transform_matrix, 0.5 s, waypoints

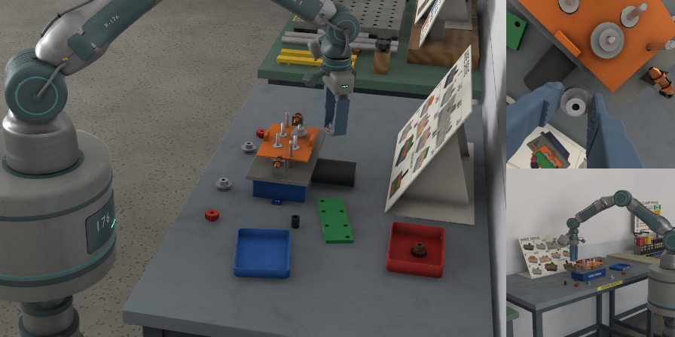R 599 347 123, -3 7 -100, -50 86 7, 36. Base. Camera 867 -1450 941, -22 86 -46, 97 25 2
matrix: -0.864 -0.502 -0.026 0.599 -0.503 0.862 0.070 0.347 -0.013 0.073 -0.997 0.123; gripper: 0.036
base: 0.000 0.000 0.000

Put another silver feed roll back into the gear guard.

matrix: -0.700 -0.713 -0.048 0.528 -0.714 0.698 0.050 0.267 -0.002 0.070 -0.998 0.156; gripper: 0.027
